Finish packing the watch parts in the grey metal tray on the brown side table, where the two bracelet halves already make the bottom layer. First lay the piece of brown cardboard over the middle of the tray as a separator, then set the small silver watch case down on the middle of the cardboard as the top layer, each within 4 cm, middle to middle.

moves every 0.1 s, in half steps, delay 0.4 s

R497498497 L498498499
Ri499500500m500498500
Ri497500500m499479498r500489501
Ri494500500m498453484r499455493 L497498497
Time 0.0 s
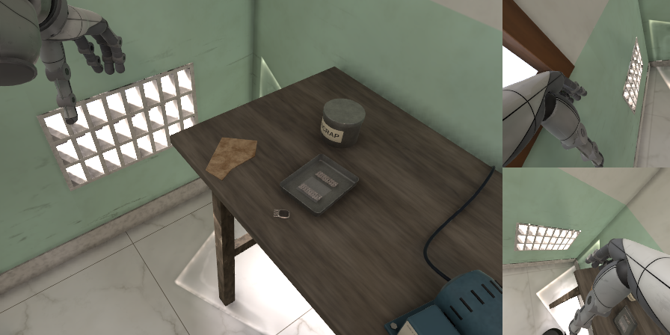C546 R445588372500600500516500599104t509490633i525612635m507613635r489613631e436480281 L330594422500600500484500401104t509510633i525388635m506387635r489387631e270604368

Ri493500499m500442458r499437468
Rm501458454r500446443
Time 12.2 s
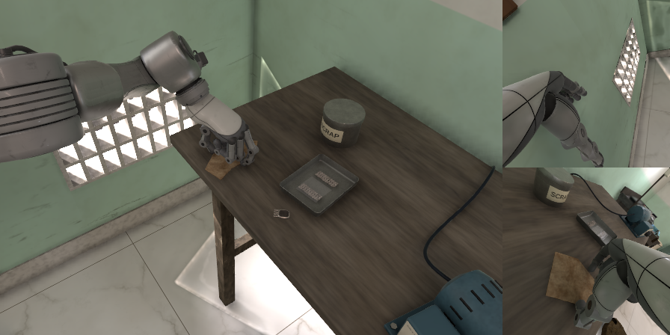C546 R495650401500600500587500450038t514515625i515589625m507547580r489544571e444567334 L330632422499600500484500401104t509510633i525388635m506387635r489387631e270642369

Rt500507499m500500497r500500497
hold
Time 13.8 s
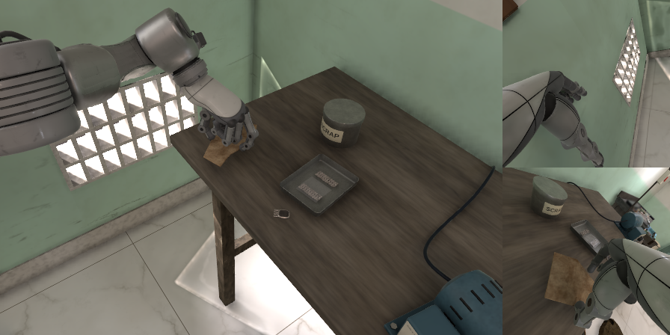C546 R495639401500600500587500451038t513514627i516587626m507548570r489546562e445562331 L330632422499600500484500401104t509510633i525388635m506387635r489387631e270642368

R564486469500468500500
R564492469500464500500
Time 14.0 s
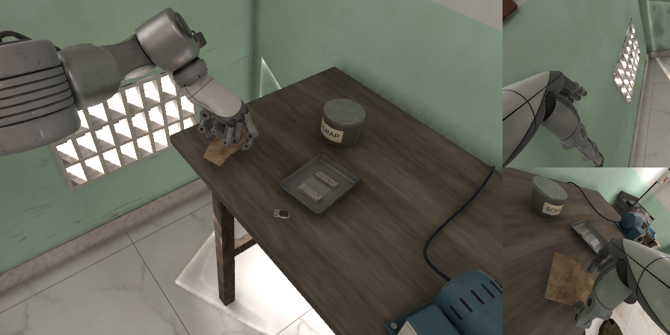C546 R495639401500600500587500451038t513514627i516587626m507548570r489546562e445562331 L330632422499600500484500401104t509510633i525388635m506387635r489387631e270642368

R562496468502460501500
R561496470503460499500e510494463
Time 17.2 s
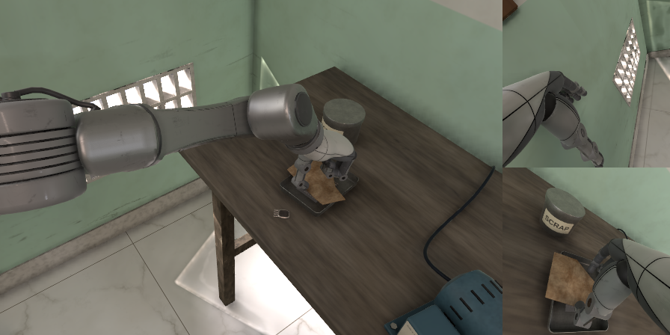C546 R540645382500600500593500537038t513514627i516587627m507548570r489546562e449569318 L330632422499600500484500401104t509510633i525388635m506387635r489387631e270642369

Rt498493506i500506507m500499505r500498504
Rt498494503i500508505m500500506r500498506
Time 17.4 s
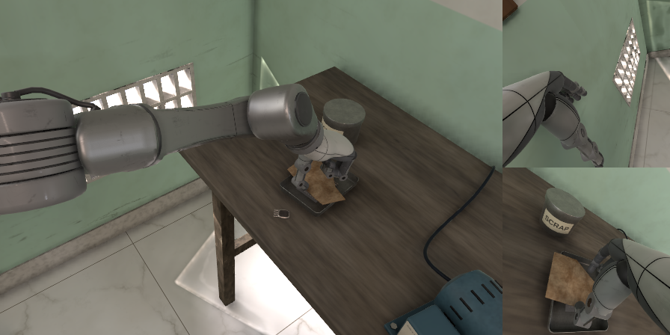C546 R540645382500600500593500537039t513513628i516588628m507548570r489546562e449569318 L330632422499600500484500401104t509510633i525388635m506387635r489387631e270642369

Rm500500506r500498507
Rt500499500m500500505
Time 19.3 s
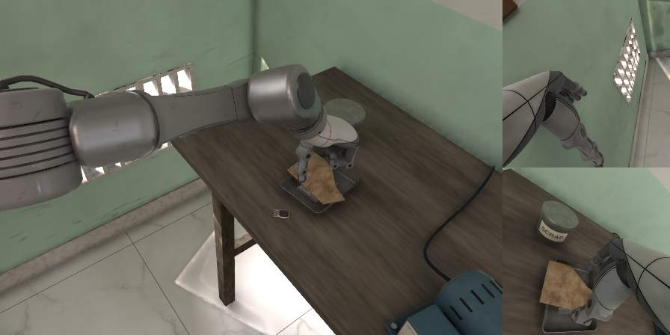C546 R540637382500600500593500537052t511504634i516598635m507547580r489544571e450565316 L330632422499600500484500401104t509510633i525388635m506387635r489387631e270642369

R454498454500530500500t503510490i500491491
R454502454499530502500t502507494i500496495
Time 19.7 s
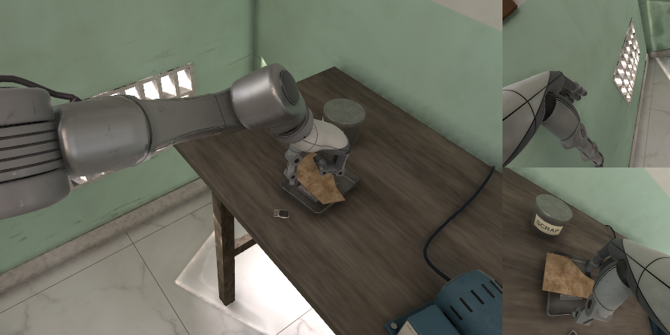C546 R534636375500600500597500523041t512511631i517589630m507547580r489544571e451556304 L330632422500600500484500401104t509510633i525388635m506387635r489387631e270642369

R462520461500530500500
R471528469500528500500t500502500
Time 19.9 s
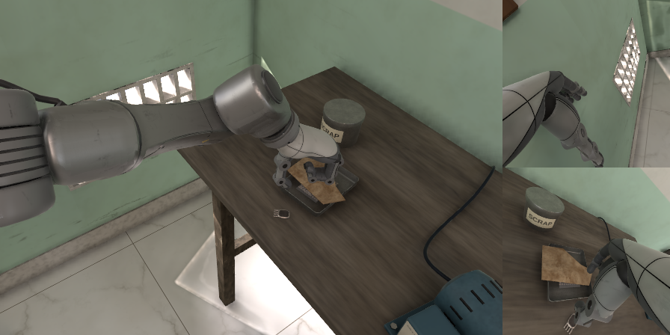C546 R529637370501600500599499513031t514517624i516583624m507547580r489544571e451554299 L330632422499600500484500401104t509510633i525388635m506387635r489387631e270642369

R483522483499518502500t499500502i500498500
R491508494t500503501i501495499m500500498r500500499
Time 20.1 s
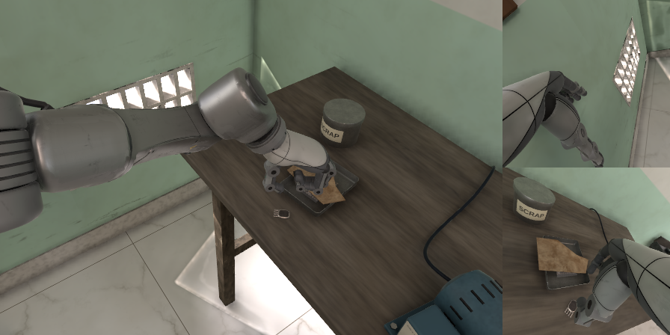C546 R525637366501600500600499502030t514519623i516581623m507547580r489544571e451552296 L330632422499600500484500401104t509510633i525388635m506387635r489387631e270642369

Rt500502499i500501500m500500501r501500501
R496496499500500500500i500499500m500501500r501500500
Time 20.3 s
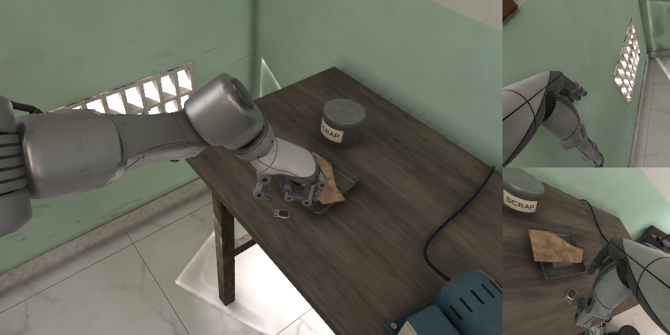C546 R521640362501600500600499491029t514519622i517580623m507547580r489544571e451552295 L330632422499600500484500401104t509510633i525388635m506387635r489387631e270642369

Ri499503501m500500501r500500501
Ri500501500
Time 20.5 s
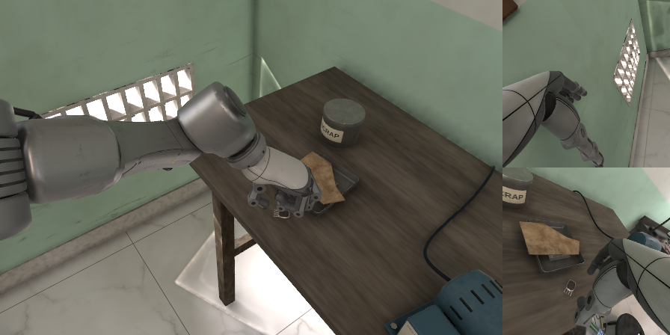C546 R520642361500600500599500486028t514519623i517579623m507547580r489544571e451552295 L330632422499600500484500401104t509510633i525388635m506387635r489387631e270642369

hold
hold
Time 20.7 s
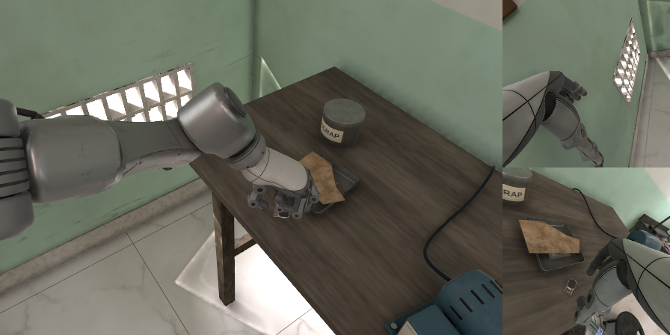C546 R520642361500600500599500486026t515521622i517579623m507547580r490544571e451552295 L330632422499600500484500401104t509510633i525388635m506387635r489387631e270642369

hold
R500496500e500500511
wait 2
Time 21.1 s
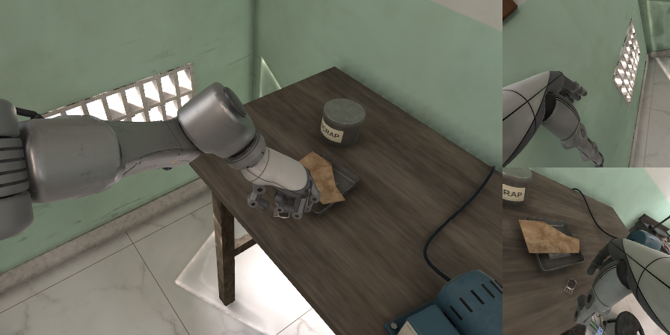C546 R520642361500600500599500486026t515521622i517580623m507547580r489544571e451552295 L330632422499600500484500401104t509510633i525388635m506387635r489387631e270642369

hold
hold
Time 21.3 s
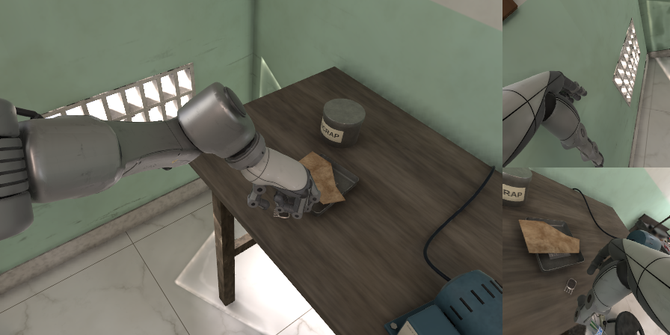C546 R520642361500600500599500486026t515521622i517580623m507547580r489544571e451552296 L330632422499600500484500401104t509510633i525388635m506387635r489387631e270642369

R500514506
R501528513500502500500
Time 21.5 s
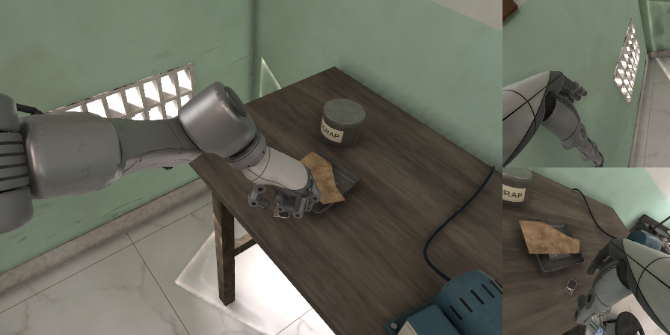C546 R520642361500600500599500486026t515521622i517580623m507547580r489544571e451551296 L330632422499600500484500401104t509510633i525388635m506387635r489387631e270642368

R500536515
R500530511
R499522504
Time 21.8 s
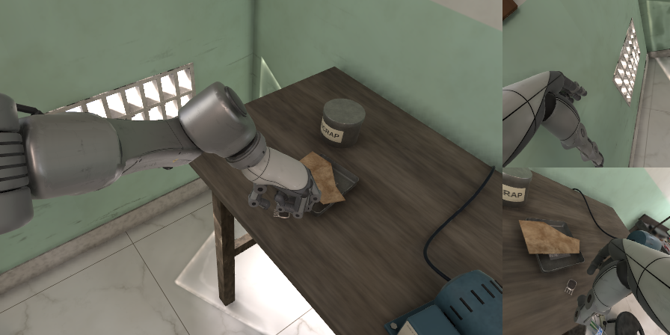C546 R520643362500600500599500486026t515521622i517580623m507547580r489544571e451552297 L330632422499600500484500401104t509510633i525388635m506387635r489387631e270642368

R498514499
R496506499
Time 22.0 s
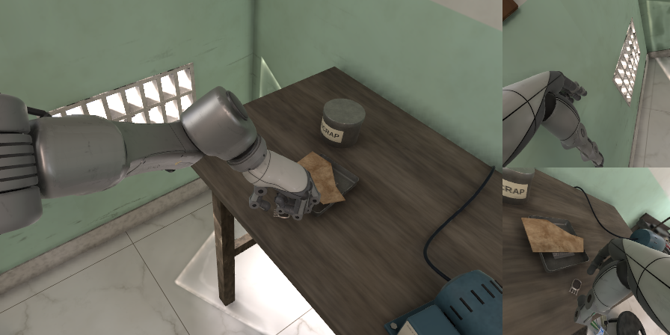C546 R521647364500600500599500485026t515521622i517580623m507547580r489544571e451555300 L330632422499600500484500401104t509510633i525388635m506387635r489387631e270642368

R496504499
hold
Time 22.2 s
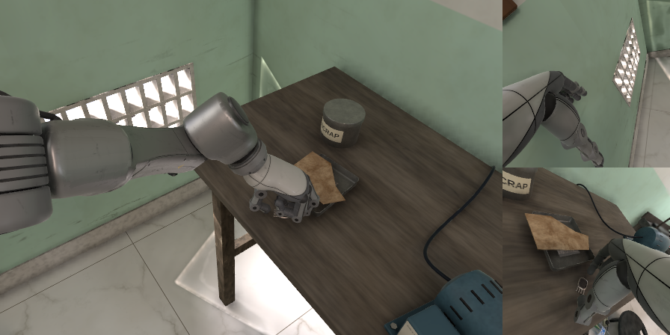C546 R521650364500600500599500485026t515521622i517580623m507547580r489544571e451557301 L330632422499600500484500401104t509510633i525388635m506387635r489387631e270642368

hold
Rt500503501i500498501
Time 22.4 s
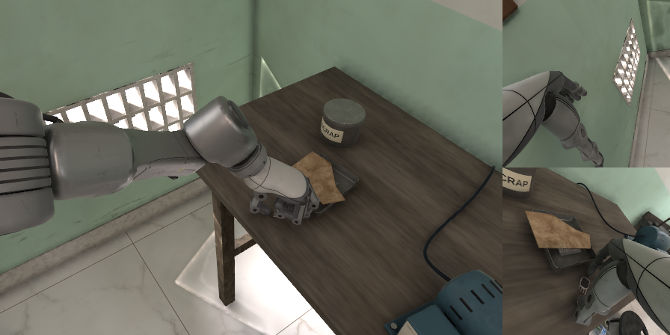C546 R521651364500600500599500485026t515521622i517580623m507547580r489544571e451557301 L330632422500600500484500401104t509510633i525388635m506387635r489387631e270642368

Rt501504501i500496501
hold
Rt501505500i501496500
Rt501505500i501495501
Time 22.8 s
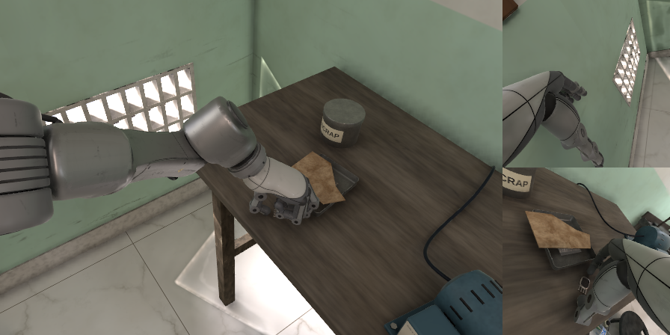C546 R521651364500600500599500485026t515521622i517580623m507547580r489544571e451557301 L330632422500600500484500401104t509510633i525388635m506387635r489387631e270642368

Rt501505500
Rt501505500i500496501
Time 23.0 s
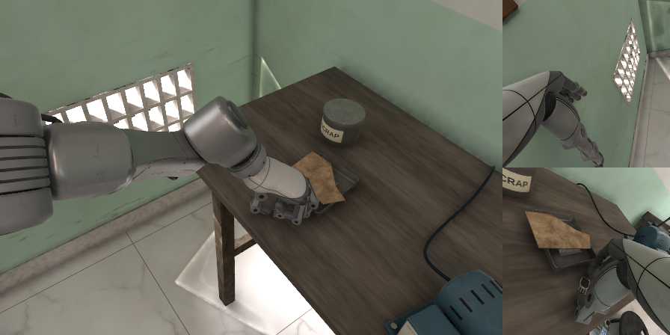C546 R521650364500600500599500485023t515524622i517578623m507547580r489544571e451557301 L330632422500600500484500401104t509510633i525388635m506387635r489387631e270641368

Rt501505500i500495500
Rt501505500i500495500
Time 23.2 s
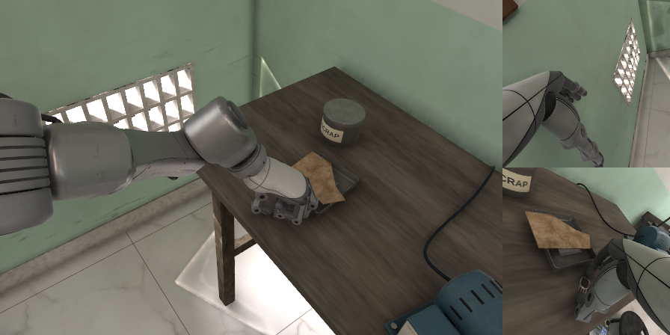C546 R521651364500600500599500485019t516526622i517576623m507547580r489544571e451557301 L330632422500600500484500401104t509510633i525388635m506387635r489387631e270641368

Rt501505500i501495500
Rt500501500i500499500
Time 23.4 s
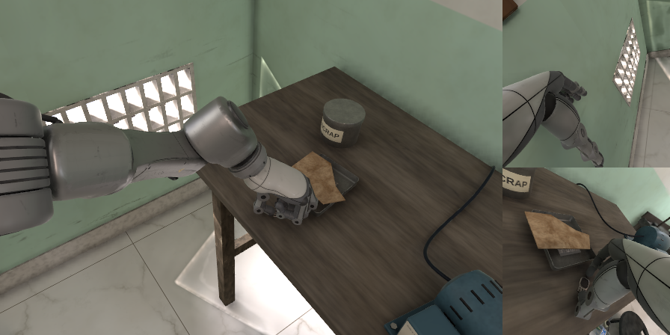C546 R521650364501600500599499485015t516529622i518574623m507547580r489544571e451557301 L330632422499600500484500401104t509510633i525388635m506387635r489387631e270641368

Rt500504499i500496499m500500498r500500498
Rt500504498m500500496r500500497
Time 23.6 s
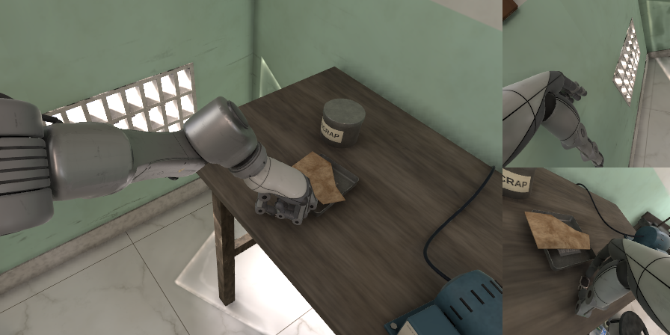C546 R521650364501600500599499485011t517532623i518572624m507547580r489544571e451557301 L330632422500600500484500401104t509510633i525388635m506387635r489387631e270641368

Rt500505499i501495499r500500497
Rt500505499m500500497r500500497
Rt500505499m500500497r500500497
hold
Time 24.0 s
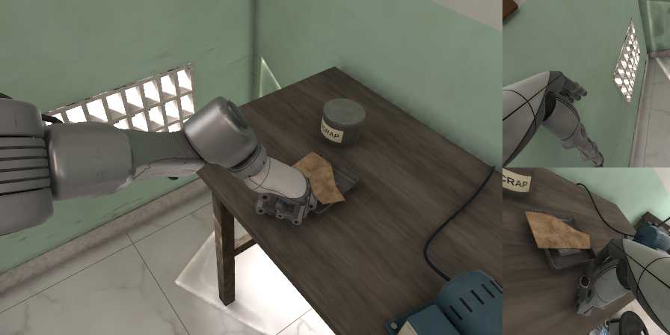C546 R521651364500600500599500485011t517533622i518573623m507547578r489544570e451557301 L330632422500600500484500401104t509510633i525388635m506387635r489387631e270642368

R496500500t500505499m500500497r500501497
R496492500t500505499m500500497r500501497
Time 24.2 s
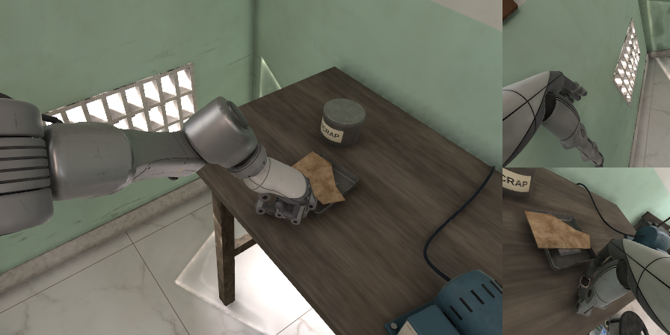C546 R521651364500600500599500485011t517533622i518572623m507547576r489544568e451557301 L330632422500600500484500401104t509510633i525388635m506387635r489387631e270641368

R496482499
R497472497m500501498r500501498
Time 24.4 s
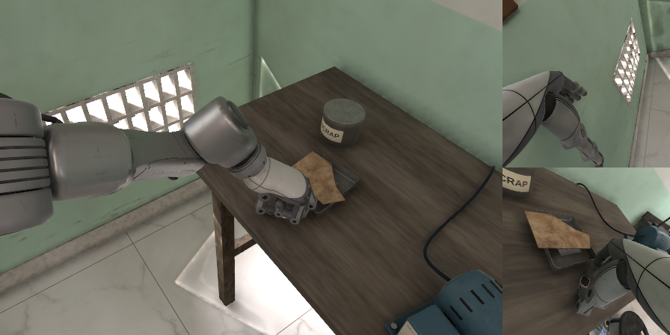C546 R521651364500600500599500485011t517533622i518572623m507547574r489544566e451557301 L330632422500600500484500401104t509510633i525388635m506387635r489387631e270641368

R499462497
R498452499
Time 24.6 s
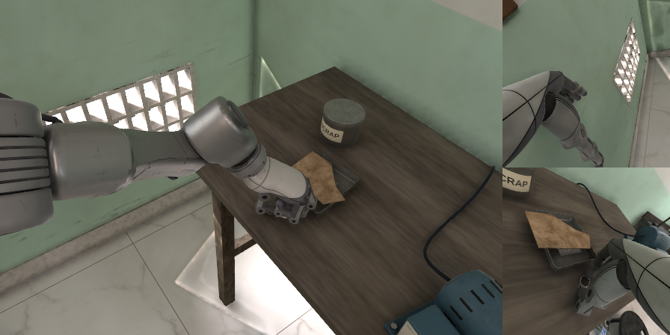C546 R521650364500600500599500485011t517533622i518572623m507547572r489545564e451557301 L330632422499600500484500401104t509510633i525388635m506387635r489387631e270642368

R496458500
R496476499
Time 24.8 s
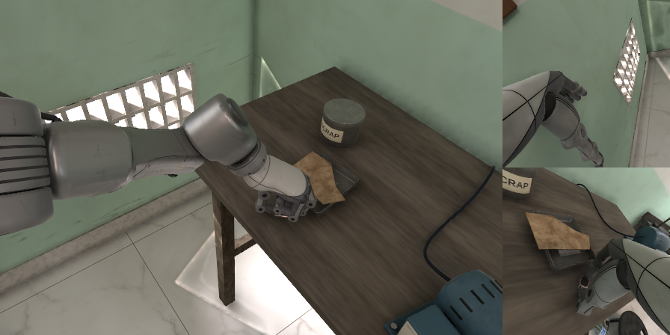C546 R521648364500600500599500485011t517533622i518572624m507547571r489545563e451556300 L330632422499600500484500401104t509510633i525388635m506387635r489387631e270642368

hold
hold
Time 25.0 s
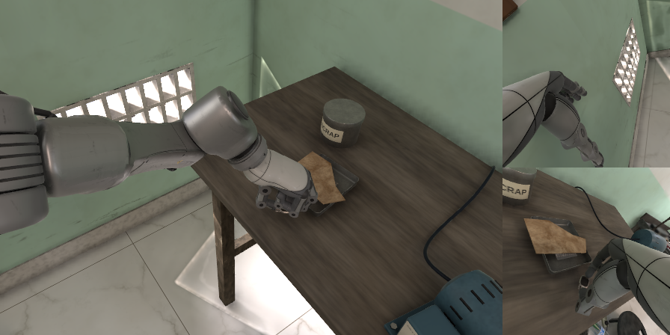C546 R521644364500600500599500485011t517533622i518572624m507548570r489546562e451554299 L330632422499600500484500401104t509510633i525388635m506387635r489387631e270642368

hold
R514484514
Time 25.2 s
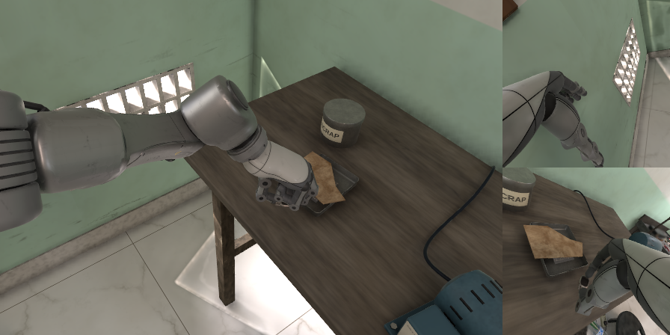C546 R521641364500600500599500485011t517533622i518572624m507548570r489546562e451553298 L330632422500600500484500401104t509510633i525388635m506387635r489387631e270642368

R531472531
R543476545
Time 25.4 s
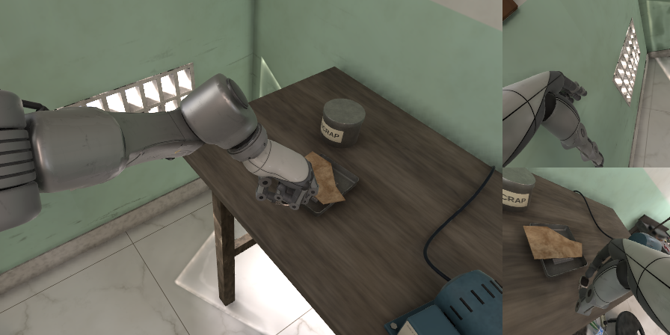C546 R521641364500600500599500485011t517533622i518572624m507548570r489546562e451553298 L330632422499600500484500401104t509510633i525388635m506387635r489387631e270642368

R546490548e495536573
R547498549
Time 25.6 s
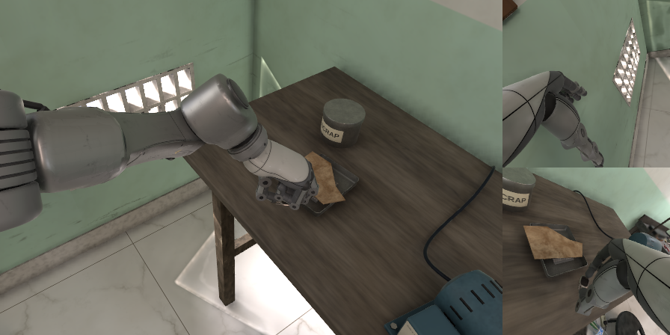C546 R522640365500600500599500485011t517533622i518572624m507548570r489546562e451553299 L330632422499600500484500401104t509510633i525388635m506387635r489387631e270642368

R547502549
R543514543
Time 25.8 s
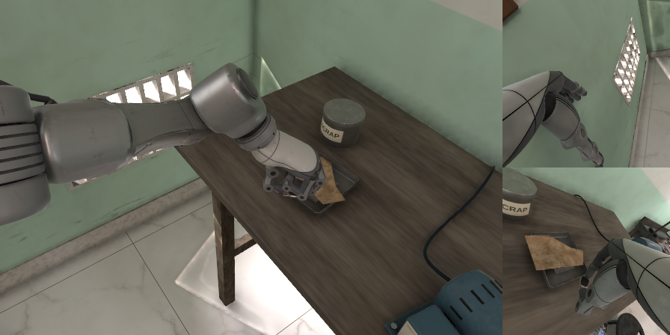C546 R526638370499600500599501485011t517533622i518572624m507548570r489546562e451556304 L330632422499600500484500401104t509510633i525388635m506387635r489387631e270642368

R534524535
R520526521
